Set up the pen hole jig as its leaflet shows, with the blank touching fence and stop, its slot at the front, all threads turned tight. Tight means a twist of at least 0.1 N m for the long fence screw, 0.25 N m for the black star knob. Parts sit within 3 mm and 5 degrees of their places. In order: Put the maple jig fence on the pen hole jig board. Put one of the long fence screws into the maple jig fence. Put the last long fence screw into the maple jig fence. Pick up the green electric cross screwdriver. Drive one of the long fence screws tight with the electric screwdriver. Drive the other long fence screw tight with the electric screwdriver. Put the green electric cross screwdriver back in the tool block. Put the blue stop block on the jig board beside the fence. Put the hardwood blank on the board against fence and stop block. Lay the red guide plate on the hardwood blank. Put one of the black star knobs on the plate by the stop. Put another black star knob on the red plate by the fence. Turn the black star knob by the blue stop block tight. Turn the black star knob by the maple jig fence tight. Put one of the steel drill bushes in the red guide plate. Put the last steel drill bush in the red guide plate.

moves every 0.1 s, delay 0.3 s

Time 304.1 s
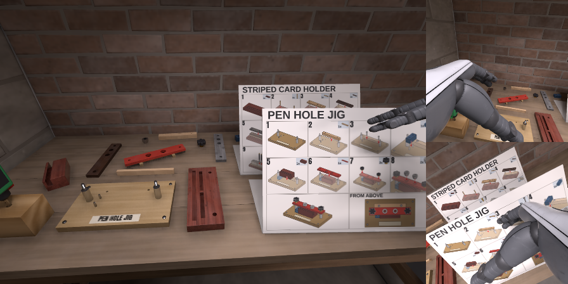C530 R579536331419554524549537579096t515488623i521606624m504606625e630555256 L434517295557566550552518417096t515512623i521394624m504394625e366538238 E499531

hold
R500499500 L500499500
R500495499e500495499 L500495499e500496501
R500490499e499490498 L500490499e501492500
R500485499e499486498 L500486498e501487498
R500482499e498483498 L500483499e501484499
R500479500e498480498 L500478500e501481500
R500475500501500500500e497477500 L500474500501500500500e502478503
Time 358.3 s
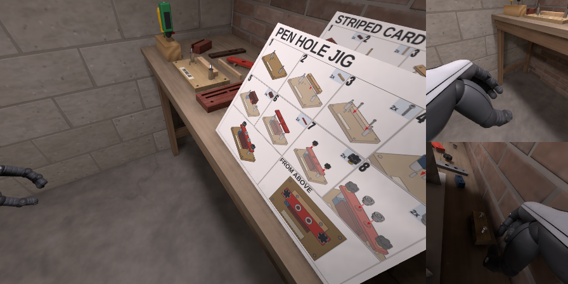C544 R644577343481597514521490597009t518530607i517565608m506544574e629561251 L393601313562577516524500403035t515478624i521429625m504428625e382586214 E500545

hold
hold
Re502496498
Re505489494
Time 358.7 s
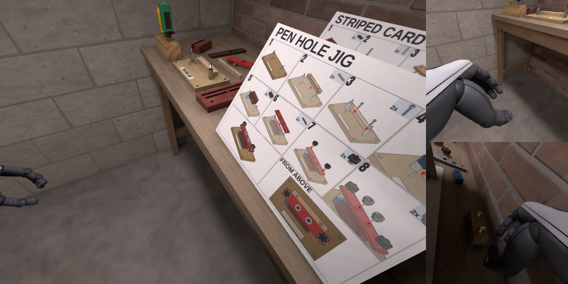C544 R645578345486598513521490597009t518530607i517565608m506544574e629561252 L393601313562577516524500403035t515478624i521429625m504428625e382586214 E500545

Re508482491
Re508481491
Re507481492
Re505484494
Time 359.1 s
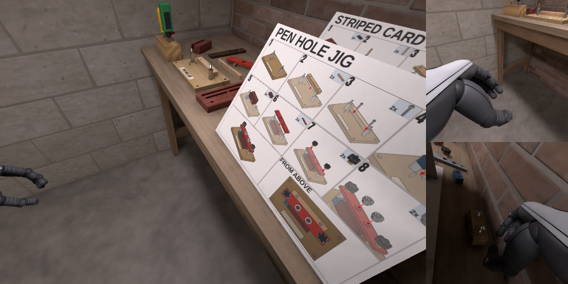C544 R645578345486598513521490597009t518530607i517565608m506544574e630559250 L393601313562577516524500403035t515478624i521429625m504428625e382586214 E500545

Re504485495
hold
hold
hold
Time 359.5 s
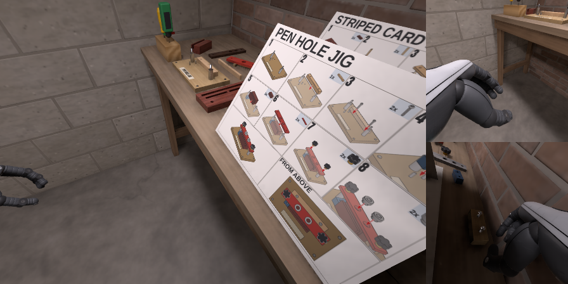C544 R645578345486598513521490597009t518530607i517565608m506544574e632552247 L393601313562577516524500403035t515478624i521429625m504428625e382586214 E500545

hold
R498501503
R497503507
R495505513
R493507517
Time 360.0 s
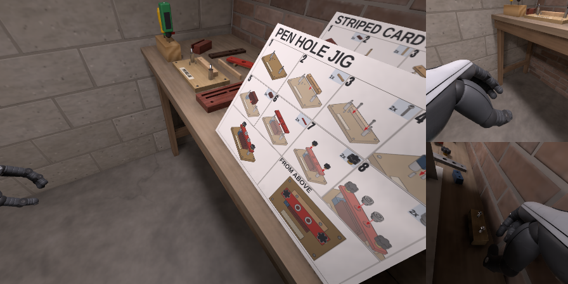C544 R645578345485598513521490597009t518530607i517565608m506544574e633550247 L393601313562577516524500403035t515478624i521429625m504428625e382586214 E500545

R492508519
R493509518
R494511515500501500500
R496513510
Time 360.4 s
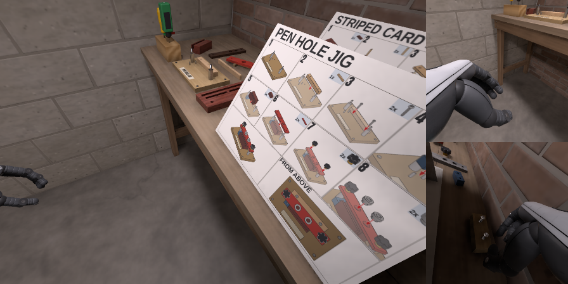C544 R643580351485598513521490597009t518530607i517565608m506544574e631552251 L393601313562577516524500403035t515478624i521429625m504428625e382586214 E500545

R498512505
R499511502t500503500i500497500
R500508500t500505500i501495500
R500506500i501495500
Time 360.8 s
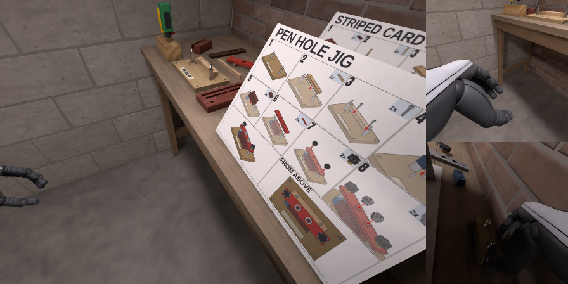C544 R640585356485598513522490597009t518530607i517565608m506544574e628556257 L393601313562577516524500403035t515478624i521429625m504428625e382586214 E500545

Ri501494500m501500500
Ri500495500
Rt500501499i500494499
Rt500502499i500494499
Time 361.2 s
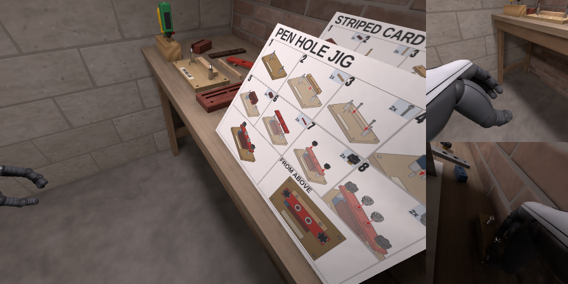C544 R640588356485598513522490597002t518534607i519560608m506544575e628557257 L393601313562577516524500403035t515478624i521429625m504428625e382586214 E500545

Rt500503500i501495500
Rt500503500
Rt500500499i500499499
Rt500502497i500497497m500500497
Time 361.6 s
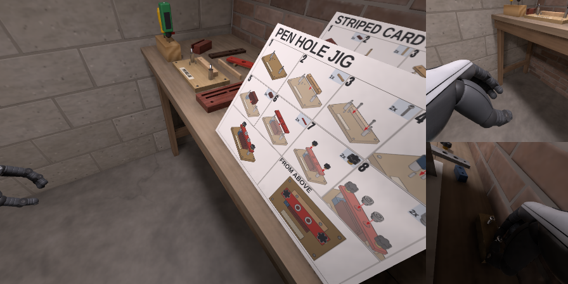C544 R640588356485598513522490597000t518536606i519554608m507544574e628557257 L393601313562577516524500403035t515478624i521429625m504428625e382586214 E500545

hold
Rt501504498i501496498m500500497
Rm500500497
Rt501503499m500500497
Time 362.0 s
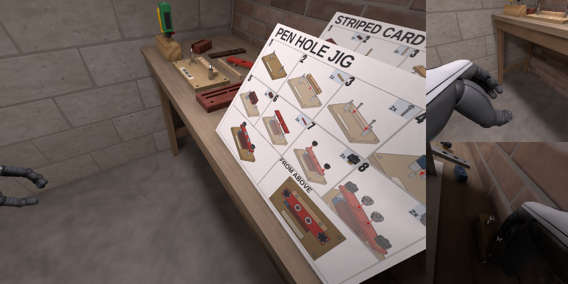C544 R640588356485598513522490597000t517536606i519552607m507544573e628557257 L393601313562577516524500403035t515478624i521429625m504428625e382586214 E500545

Rm500500497
Ri500497499m500500497
hold
Rm500500497
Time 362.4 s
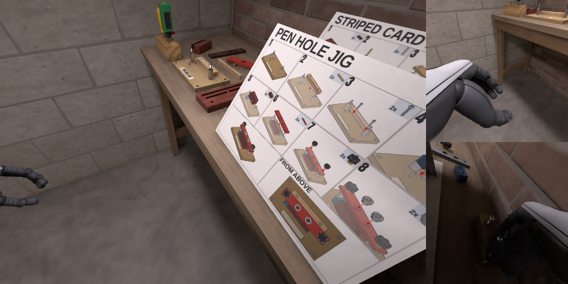C544 R640588356485598513522490597000t518536606i520552607m507544569e628557257 L393601313562577516524500403035t515478624i521429625m504428625e382586214 E500545

hold
hold
R501499500
R501498500
R500496500
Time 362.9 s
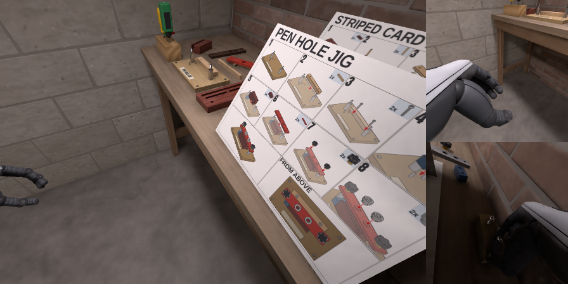C544 R640588356485598513522490597000t518536606i519552608m507544565e628557257 L393601313562577516524500403035t515478624i521429625m504428625e382586214 E500545

R500495500
R501495500
R501496500
hold
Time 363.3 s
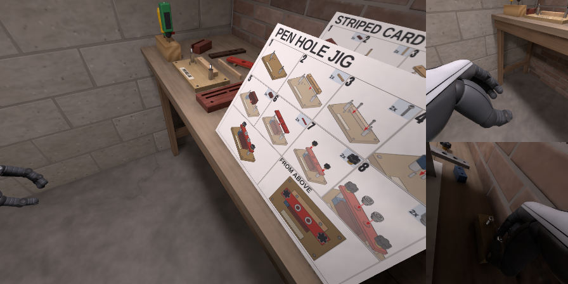C544 R640587356485598513522490597000t518536606i519552608m507544565e628557257 L393601313562577516524500403035t515478624i521429625m504428625e382586214 E500545

hold
hold
R500498500
R501495499500499500500
